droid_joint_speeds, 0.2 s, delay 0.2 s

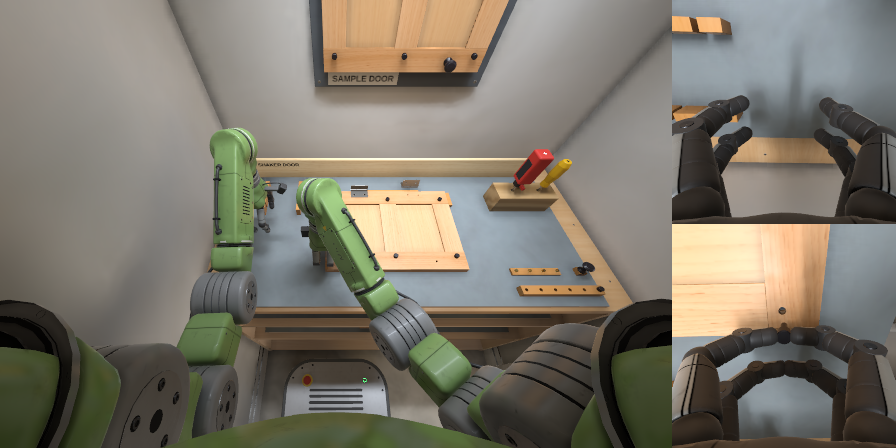R joints -33 -6 55 67 112 157 -35, 438 34 54, 0 0 -100, -100 0 0, 8, tips 18 -12 130, 18 12 130, -18 6 130, -18 -5 130. L joints 2 1 61 56 105 165 102, 535 216 102, 0 0 -100, -100 0 0, 69, tips 19 42 147, 18 -43 146, -18 -43 147, -18 42 146. Torso joints 720. Base. Head 0 56. Camera 105 1 705, 56 0 -83, 0 -100 0

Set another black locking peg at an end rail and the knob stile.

[0.07, -0.08, -0.01, 0.02, 0.18, -0.20, 0.11, 1.00, 0.000, 0.006, 0.000, 0.000, -0.010, -0.005, 0.000, -0.005, -0.008, 0.000, 0.005, -0.008, 0.00, 0.02, -0.11, 0.08, 0.04, -0.04, 0.04, 0.45, 0.000, 0.000, 0.000, 0.000, 0.000, 0.000, 0.000, 0.000, 0.000, 0.000, 0.000, 0.000, 0.018, 0.000, 0.000, 0.00, 0.00, 0.00]
